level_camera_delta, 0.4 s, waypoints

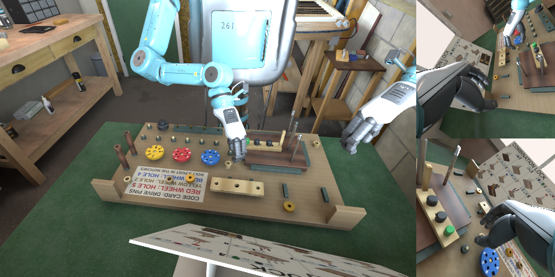R 65 439 430, 2 100 -5, 26 -5 -96, 30, tips 16 24 125, 24 69 126, 6 69 125. L 322 319 337, 0 100 0, 89 0 45, 42, tips 15 -18 125, 24 -75 126, 6 -75 125. Base. Camera 1306, -2 66 75, 100 3 0

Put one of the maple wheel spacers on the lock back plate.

R483515488498498500501t500500500i500500500m500500500 L500500500500500500501t500500500i500500500m500500500 B500500500
